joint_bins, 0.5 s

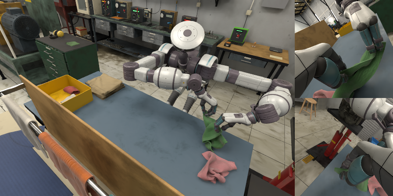R joints 130 3 -83 110 91 -57 6, 435 347 130, 0 3 -100, -21 98 3, 0, tips 22 52 152, 29 70 155, 6 67 153. L joints 129 102 -86 114 135 -62 -57, 535 467 137, 13 -25 -96, -47 83 -28, 0, tips 21 -50 152, 30 -69 154, 7 -67 153. Torso joints 266. Base. Camera 1312 462 825, -65 -45 -61, -60 80 5

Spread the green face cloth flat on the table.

134 148 145 129 158 110 102 0 128 128 128 128 128 128 128 128 128 128 113 159 142 85 126 207 0 128 128 128 128 128 128 128 128 128 128 128 128 128
